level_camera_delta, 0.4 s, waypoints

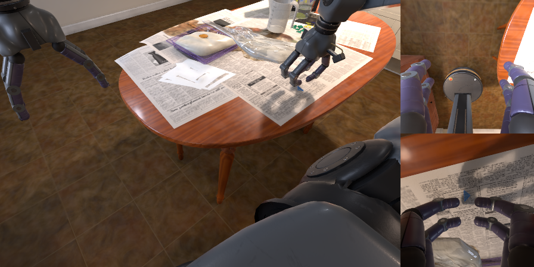R 336 442 622, -5 99 9, -89 0 -46, 26, tips 22 -23 156, 22 23 156, -22 23 156, -22 -23 156. L -315 313 394, 0 100 0, 78 0 62, 151, tips 22 88 176, 22 -88 176, -22 -88 176, -22 88 176. Camera 472, 0 76 65, 100 0 0

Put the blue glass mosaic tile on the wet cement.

R501531500500503500499t500500500i500499499m500500500r500500500 L500500500
